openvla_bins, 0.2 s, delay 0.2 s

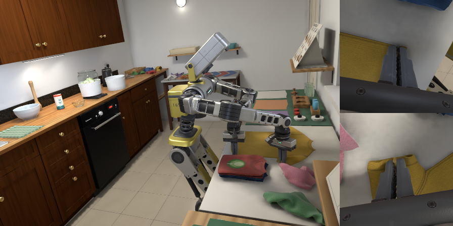R 556 233 1261, 14 94 30, -59 -17 79, 4. L 357 216 1403, 13 94 31, -92 -1 40, 3. Base. Camera 1501, -14 -94 -31

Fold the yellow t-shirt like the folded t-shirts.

128 122 127 126 121 129 1 128 125 128 126 128 128 3 128 128 128
